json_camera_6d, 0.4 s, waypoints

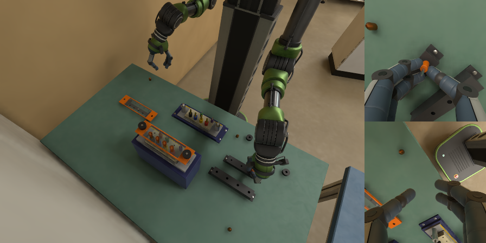R -103 -271 920, 2 53 85, 90 -37 21, 30, tips 0 -24 146, 12 23 147, -12 23 147. L 269 189 725, 6 42 91, 1 91 -42, 2, tips 0 10 146, 12 -12 148, -12 -7 146. Base. Camera 763, -2 -53 -85
{"right": {"position": [-0.103, -0.271, 0.920], "rotation": [-0.426, -0.763, 0.485, 0.904, -0.371, 0.211], "gripper": 0.030, "thumb": [0.000, -0.024, 0.146], "index": [0.012, 0.023, 0.147], "middle": [-0.012, 0.023, 0.147]}, "left": {"position": [0.269, 0.189, 0.725], "rotation": [0.998, -0.034, -0.050, 0.010, 0.909, -0.417], "gripper": 0.002, "thumb": [0.000, 0.010, 0.146], "index": [0.012, -0.012, 0.148], "middle": [-0.012, -0.007, 0.146]}, "base": [0.000, 0.000, 0.000]}

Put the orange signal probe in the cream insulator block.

{"right": {"position": [-0.103, -0.271, 0.920], "rotation": [-0.426, -0.763, 0.486, 0.905, -0.373, 0.206], "gripper": 0.030, "thumb": [0.000, -0.024, 0.145], "index": [0.012, 0.023, 0.147], "middle": [-0.012, 0.024, 0.147]}, "left": {"position": [0.258, 0.149, 0.680], "rotation": [0.998, -0.027, -0.057, 0.001, 0.908, -0.419], "gripper": 0.000, "thumb": [0.000, 0.001, 0.142], "index": [0.012, -0.002, 0.144], "middle": [-0.012, -0.003, 0.144]}, "base": [0.000, 0.000, 0.000]}
